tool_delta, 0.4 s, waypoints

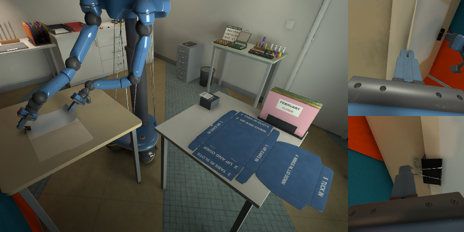R -930 809 901, -57 69 -44, 55 72 42, 0. L -710 820 1111, -58 61 -54, -45 -79 -42, 2. Base. Camera 856, 3 60 80, 100 -5 0

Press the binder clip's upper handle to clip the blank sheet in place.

R501517510496499498500 L500512519500501499498 B500500500
